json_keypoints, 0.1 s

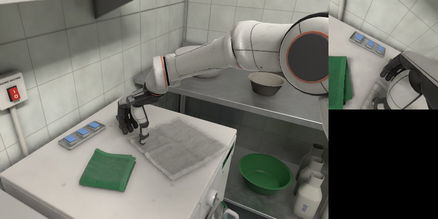R 709 311 37, -2 -2 -100, 85 53 -3, 64, tips 21 24 177, 30 109 178, 5 109 178, -18 109 173, -39 112 155. Camera -22 363 546, 85 -18 -49, -19 -98 2
{"arm": {"points": [711.3, 312.8, 156.8, 673.4, 288.4, 37.9, 744.4, 333.2, 35.7], "thumb": [21.3, 23.9, 176.8], "index": [29.6, 109.2, 177.7], "middle": [5.5, 109.2, 177.7], "ring": [-18.0, 109.4, 172.7], "little": [-38.6, 112.1, 155.2]}}

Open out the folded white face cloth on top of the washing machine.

{"arm": {"points": [713.6, 315.5, 157.5, 675.7, 291.1, 38.7, 746.6, 335.8, 36.5], "thumb": [21.3, 23.5, 176.4], "index": [30.1, 109.0, 177.5], "middle": [5.5, 109.3, 177.7], "ring": [-17.9, 109.5, 172.6], "little": [-38.6, 112.4, 155.1]}}
